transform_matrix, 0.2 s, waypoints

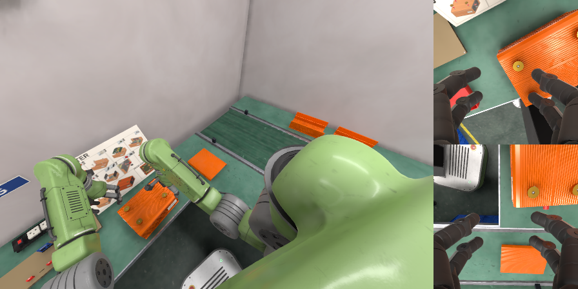R 451 -72 1022, 0 0 -100, 96 28 0, 66, tips 18 -41 147, 18 41 147, -18 41 147, -18 -41 146. L 554 177 1022, 0 0 -100, -20 -98 0, 65, tips 18 41 146, 18 -41 147, -18 -41 147, -18 41 147. Base. Head -37 48. Camera 96 -47 1634, 53 -41 -74, -61 -79 0
right matrix: -0.279 0.960 -0.001 0.451 0.960 0.279 -0.002 -0.072 -0.001 -0.002 -1.000 1.022; gripper: 0.066; thumb: 0.018 -0.041 0.147; index: 0.018 0.041 0.147; middle: -0.018 0.041 0.147; ring: -0.018 -0.041 0.146
left matrix: 0.979 -0.204 0.003 0.554 -0.204 -0.979 -0.003 0.177 0.004 0.003 -1.000 1.022; gripper: 0.065; thumb: 0.018 0.041 0.146; index: 0.018 -0.041 0.147; middle: -0.018 -0.041 0.147; ring: -0.018 0.041 0.147
base: 0.000 0.000 0.000
head: -0.653 0.831

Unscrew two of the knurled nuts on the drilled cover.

right matrix: -0.278 0.960 -0.001 0.451 0.960 0.278 -0.001 -0.072 -0.001 -0.002 -1.000 1.006; thumb: 0.018 -0.040 0.147; index: 0.018 0.042 0.147; middle: -0.018 0.042 0.147; ring: -0.018 -0.042 0.147
left matrix: 0.979 -0.205 0.002 0.554 -0.205 -0.979 -0.002 0.176 0.003 0.002 -1.000 1.005; gripper: 0.066; thumb: 0.018 0.042 0.147
